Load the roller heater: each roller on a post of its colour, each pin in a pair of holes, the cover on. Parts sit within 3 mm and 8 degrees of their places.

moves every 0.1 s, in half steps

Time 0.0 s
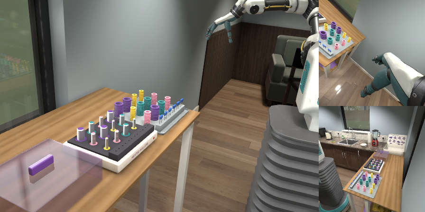C524 R578564630500600500405500531096t515488623i521606624m504606625r487607622l472604602e682516611

R499496497
R499492497
R499478497e502488504
R499462497e503468502
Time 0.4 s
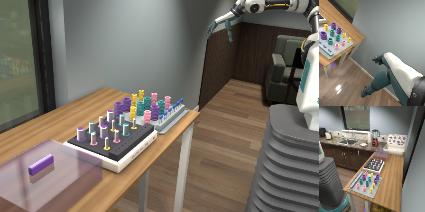C524 R579561630500600500405500531096t515488623i521606624m504606625r487607622l472604602e682514611

R499444497e501448498
R498444496e497442493
R498444496e497442493
R497452498e500454500
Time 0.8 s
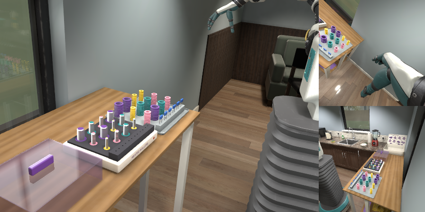C524 R579550629500600500405500531096t515488623i521606624m504606625r487607622l472604602e682500608

R498456499e500462504
R498458499e501464505
R498462499e500468507
R498472496e502482513
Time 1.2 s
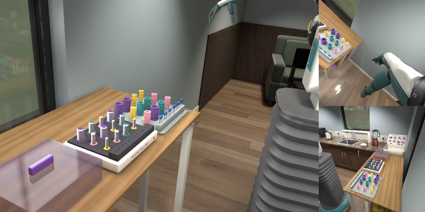C524 R579542630500600500405500531096t515488623i521606624m504606625r487607622l472604602e682491608

hold
hold
hold
hold
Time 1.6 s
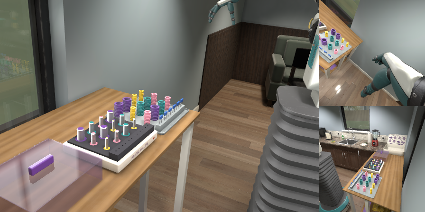C524 R578542630500600500405500531096t515488623i521606624m504606625r487607622l472604602e682490610

hold
R499494497 B501501500
B503507503
B508517507
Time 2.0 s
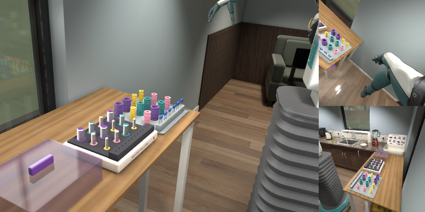C524 R577542629499600499405500530096t515488623i521606624m504606625r487607622l472604602e681490609

B513528512
B518538516
B522546519
B525554521
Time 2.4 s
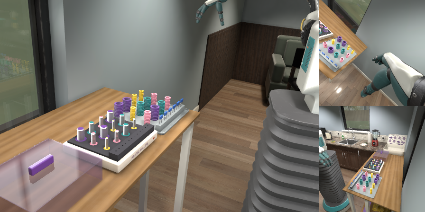C524 R557541609500600500403500525096t515488623i521606624m504606625r487607622l472604602e664488596

B526558523
B527559525
B527559525
B526557524
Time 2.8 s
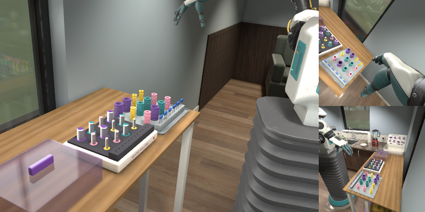C524 R530541581500600500402500518096t515488623i521606624m504606625r487607622l472604602e639490577

B524553522
B522547519
B518539516
B514530513
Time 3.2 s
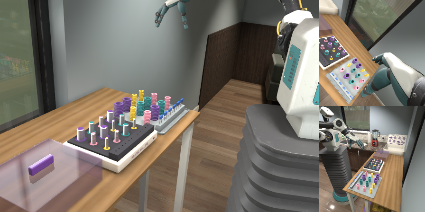C524 R511541558500600500401500513096t515488623i521606624m504606625r487607622l472604602e619490560

B509520508
B505509504
hold
hold
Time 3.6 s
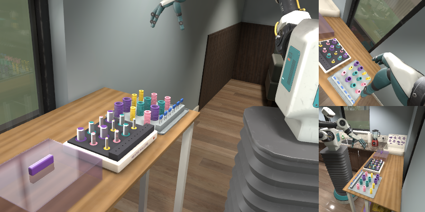C524 R508541554500600500401500512096t515488623i521606624m504606625r487607622l472604602e614491555

hold
hold
hold
hold
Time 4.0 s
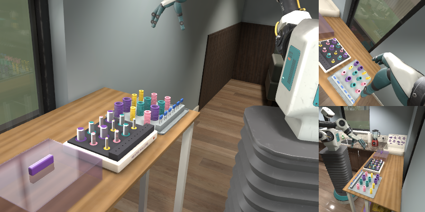C524 R508541554500600500401500512096t515488623i521606624m504606625r487607622l472604602e614489554

hold
hold
hold
hold
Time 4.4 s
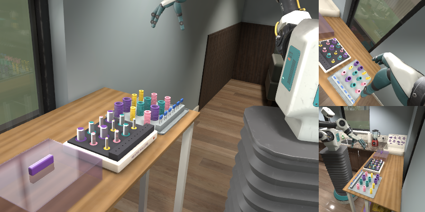C524 R508541555500600500401500512096t515488623i521606624m504606625r487607622l472604602e614490555

hold
Ri501500500r500495501
Rm501500500r500472499l501485506
Ri502500500m502500500r501440477l505454502
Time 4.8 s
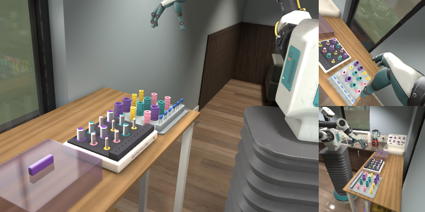C524 R508541554500600500401500512096t515488623i522605624m504606625r487597623l472601604e614490554

Rr502442452l507437477
Rr505468448l506454454
Rl504483458
Rr500500489l501499481
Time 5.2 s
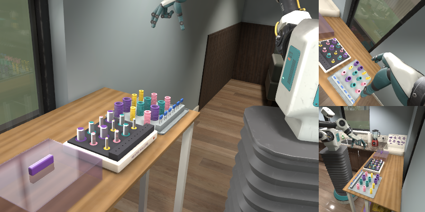C524 R508541555500600500401500512096t515488623i523606624m506606625r490540568l478538563e614490554

Rl500502495
Rr500500499l501501497
R498496499l501500498
R498494503501500503500
R495492511l500500499
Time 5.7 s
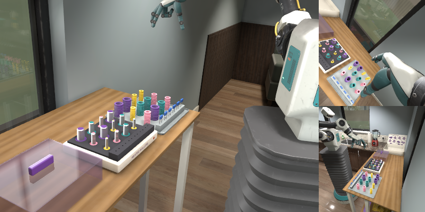C524 R508541555499600500401499512096t515488623i523606624m506606625r490540566l479539560e614490555

R494492517501500505500
R493490524502500508500
R492490528504500509500
R493490535504500509500
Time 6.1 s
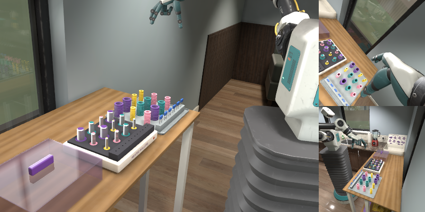C524 R507540561493600502401493511096t515488623i523606624m506606625r490540566l479539559e615496558

R491490541503500511500
R491490546502502513500
R491494553503504514500
R492498556504504512500
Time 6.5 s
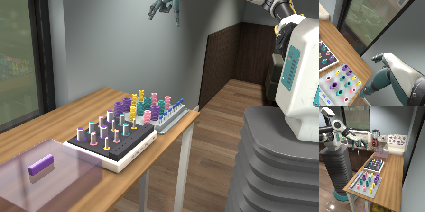C524 R505538572484599503402484513096t515488623i523606624m506606625r490540566l479539559e616508563

R491504558504504512500
R490510559504506512500
R488518558503506511500
R486526557504506509500
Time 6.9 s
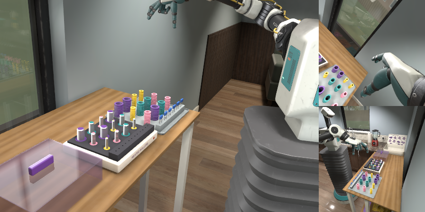C524 R502542586476597506404476516096t515488623i523606624m506606625r490540566l479539559e613525568

R486534554502508508500e470592507
R483542551500508507500e462598500
R479550546500508504500e458598496
R475558537501506503500
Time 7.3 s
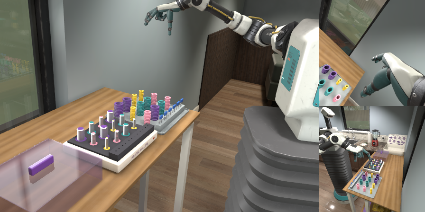C524 R498552597472596507407471521096t515488623i523606624m506606625r490540566l479539559e606544568

R472566527500506500500
R469572516499506497500
R465574504498504496500
R459574494497502493500
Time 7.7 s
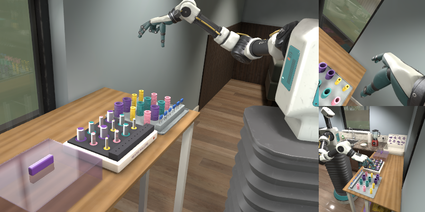C524 R492565600474596507407473524096t515488623i523606624m506606625r490540566l479539559e594561563

R455576482498500492500
R453576469498500492500
R452572459496498491500
R453564450497496489500
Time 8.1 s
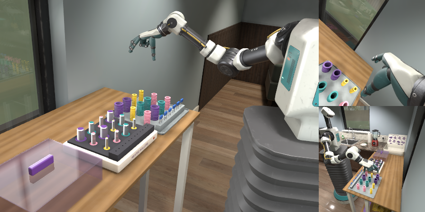C524 R481584594481598503405481524096t515488623i523606624m506606625r490540566l479539559e580574553

R453558443497494489500
R454552437497492489500
R454548432497490489500
R459540433500490488500
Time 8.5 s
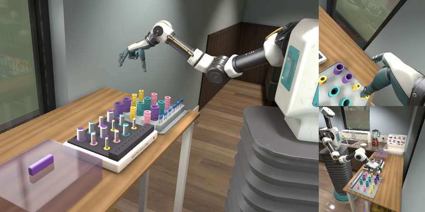C524 R472595581489599500402489518096t515488623i523606624m506606625r490540566l479539559e566580542

R462532432500492488500
R465526434501492491500
R470520437500490493500
R476516443500490493500
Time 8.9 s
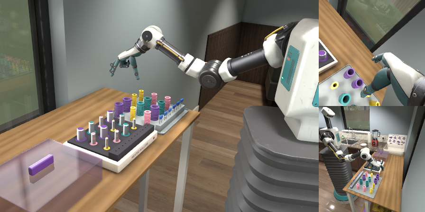C524 R464602567496600500401496512096t515488623i523606624m506606625r490540566l479539559e557582531

R479510450501492494500
R484508457501494494500
R488504467500496496500
R491500476499496497500
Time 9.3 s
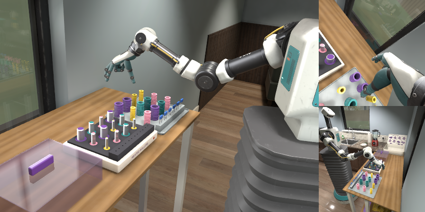C524 R461604560500600500400500508096t515488623i523606624m506606625r490540566l479539559e552582525

R498498485
R501498494
hold
hold
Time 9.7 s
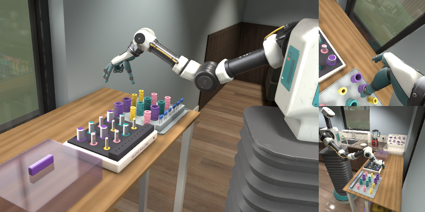C524 R460604559500600500400500507096t515488623i523606624m506606625r490540566l479539559e551582524

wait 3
R503494495
R503492495
R503492495
hold
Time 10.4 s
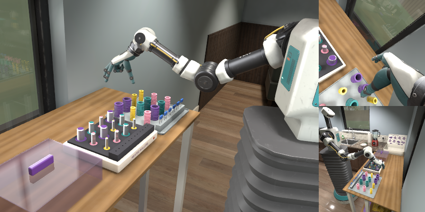C524 R460604558500600500400500507096t515488623i523606624m506606625r490540566l479539559e551582524

hold
R504498498t500501500i500499500m500499500
R504510498t500512501i500485501m500488500
R501526498
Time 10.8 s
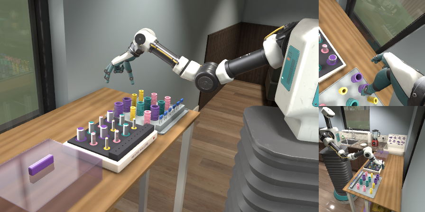C524 R461604558500600500400500507095t515491624i523601625m506603625r490540566l479539559e551582524

R501552498t500514501i501487500m500488500
R501572498t500511500i501489500m500488500
R502574497502500501500t500512500i500495500m500488500
R500564496t500505500i500495500m500495500
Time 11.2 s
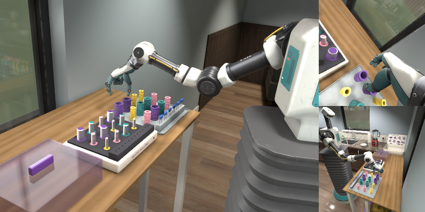C524 R460620558500600500400500507060t515509624i524584625m506584625r490540566l479539559e554586522

R500542496t500504500i500497500m500495500
R502524497t500503500i500497500m500498500
R503508499t501512499i499494500m500494499r500501498l500500498
Rt500503500i500498500m500498500r500501500l501500500
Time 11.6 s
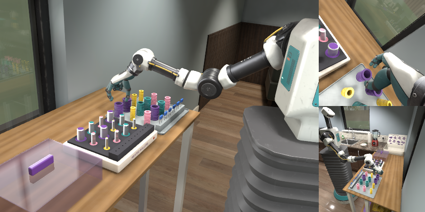C524 R460625558500600500400500507047t516517624i523579625m506580625r490541565l479539558e554588521

Rt500498500i500501500m501500500r500500501l500500501
R502496497
R502498497
R502504497
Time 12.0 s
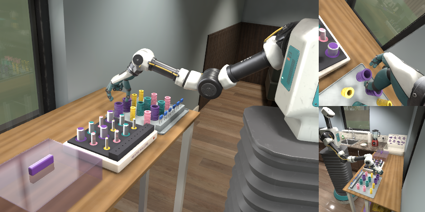C524 R460626558500600500400500507053t515513624i524581625m507581625r490540566l478539560e554588521

R502514497
R502524497
R501530498t500505500i500495500m500495500
R501526498
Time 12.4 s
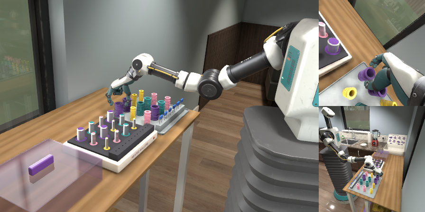C524 R460632558500600500400500507049t515515624i524579625m507578625r490540566l478539560e554588520

R502514497t500505500i500495500m500495500
R502504497t500504500i500495500m500495500
Rt500504500i500495500m500495500
Rt500504500i500495500m500495500
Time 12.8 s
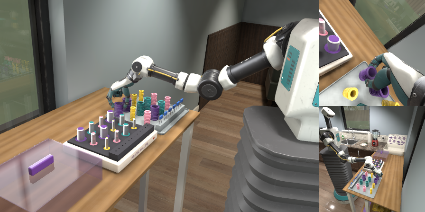C524 R460633558500600500400500507038t515519624i524573625m507573625r490540566l478539560e554589520

Rt500499500i500495500m500495500
Rt500501500i500499500m500499500
Rt500507499i500498499m499498499r500500498l501500499
Rt501513498i500497499m499498499r500500497l501500497
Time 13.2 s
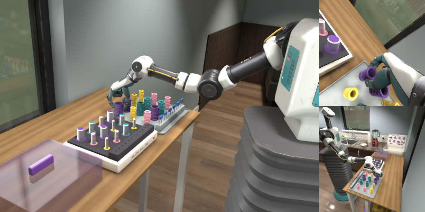C524 R460633558500600500400500507036t515520624i524571625m506571625r490540565l479539559e554589520

Rt501513498i499496499m500496499r500500497
R502492497t501512498i499494499m500494498r500500497l501500497
R502480497m500493498r500500497
R502462497r500500497l500500498
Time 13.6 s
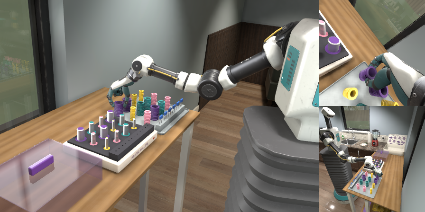C524 R460631558500600500400500507035t515521624i524571625m506571625r490540562l479539556e554589520

R502434497r500500497l500500498
R499412490
R492408467500496500500t500512498r500501497l500501498
R484420439500492500500
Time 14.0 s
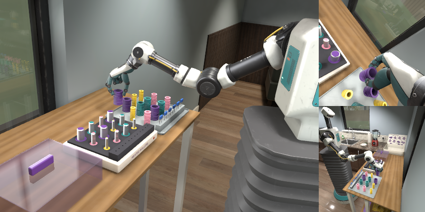C524 R459615554500600500400500505034t516521624i523569625m506571625r490540558l479540553e553587520

R475446414500488500500
R470466402500488500500r500501498l500501498
R468478399500486500500
R468480399500486500500
